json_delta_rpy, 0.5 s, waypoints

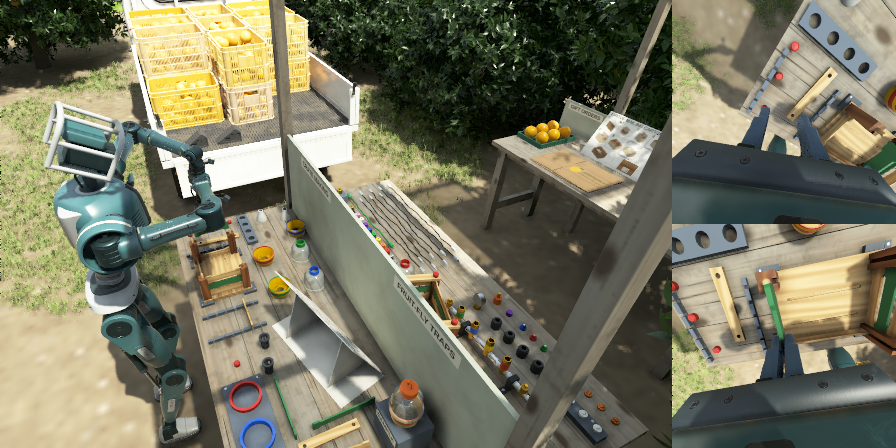R 373 104 190, -1 -1 -100, 5 -100 1, 5. L 387 328 215, 0 0 -100, 37 -93 0, 40. Base. Camera 268 -1409 1297, 33 72 -61, 91 -41 0

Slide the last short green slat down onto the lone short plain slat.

{"right": {"position": {"x": -3.0, "y": 11.2, "z": -10.3}, "rotation": {"roll": 0.2, "pitch": -0.1, "yaw": -3.0}, "grip": 0.00}, "left": {"position": {"x": -0.1, "y": -1.0, "z": 0.6}}}
